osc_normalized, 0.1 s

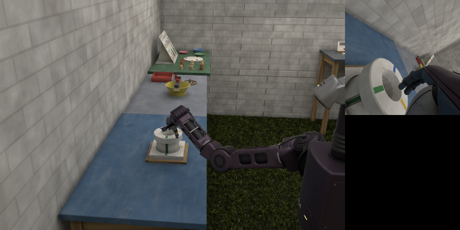R 536 -603 144, -13 -35 -93, 49 -83 25, 53, tips 13 7 104, 20 73 106, 5 72 106, -9 34 56, -18 33 50. Base. Camera 412 774 807, 9 -92 -39, -100 -10 0

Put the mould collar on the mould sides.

[-0.070, 0.061, 0.069, 0.000, 0.000, 0.000, -0.31, 0.000, 0.000, 0.000, 0.000, 0.000, 0.000, 0.000, 0.000, 0.000, 0.000, 0.000, 0.000, 0.000, 0.000, 0.000, 0.000, 0.000, 0.000]
